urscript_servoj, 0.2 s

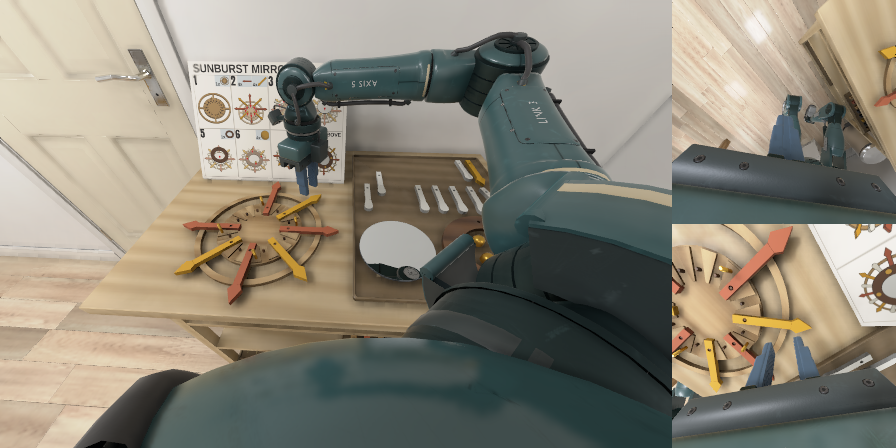R joints 111 51 -109 99 -78 86 21, 472 -257 877, 1 0 -100, 42 -91 0, 28. L joints 135 63 -109 125 -61 96 -122, 328 247 975, -2 -1 -100, -3 -100 1, 0. Torso joints 259. Base. Head -37 46. Camera 94 -49 1188, 56 -42 -72, -61 -80 0
servoj([1.9331, 0.8931, -1.8943, 1.7343, -1.3570, 1.4929, 0.3670]) # right
rq_move(191) # right
servoj([2.3478, 1.1034, -1.9041, 2.1750, -1.0648, 1.6826, -2.1228]) # left
rq_move(255) # left
set_torso([0.259])
set_base([0.000, 0.000, 0.0000])
set_head([-0.6502, 0.7990])

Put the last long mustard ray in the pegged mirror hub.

servoj([1.9643, 1.0708, -1.9204, 1.7816, -1.3831, 1.5269, 0.4119]) # right
servoj([2.3463, 1.1038, -1.9054, 2.1772, -1.0679, 1.6804, -2.1221]) # left
rq_move(254) # left
set_torso([0.260])
set_base([0.000, 0.000, 0.0001])
